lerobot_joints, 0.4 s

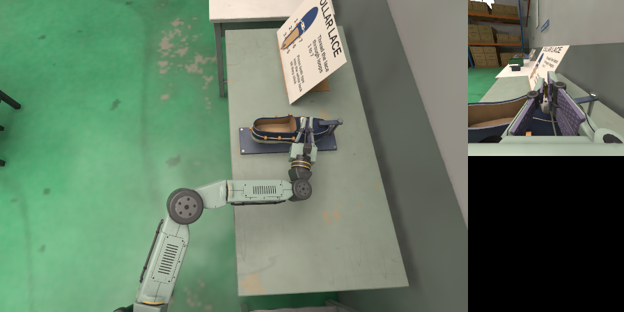R joints -32 104 110 80 -11 -74 71, 1033 75 193, 86 51 3, 51 -86 1, 5. Torso joints 607. Base. Camera 532 -35 1024, 27 24 -93, 67 -74 0
{"j1.pos": -32.2, "j2.pos": 103.7, "j3.pos": 110.3, "j4.pos": 79.7, "j5.pos": -10.8, "j6.pos": -74.1, "j7.pos": 71.3, "grip.pos": 4, "t1.pos": 607.1, "forward.pos": 0.0, "left.pos": 0.0, "turn_left.pos": 0.0}

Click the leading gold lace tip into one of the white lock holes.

{"j1.pos": -32.2, "j2.pos": 103.7, "j3.pos": 110.3, "j4.pos": 79.7, "j5.pos": -10.8, "j6.pos": -74.1, "j7.pos": 71.3, "grip.pos": 0, "t1.pos": 607.1, "forward.pos": 0.0, "left.pos": 0.0, "turn_left.pos": 0.0}
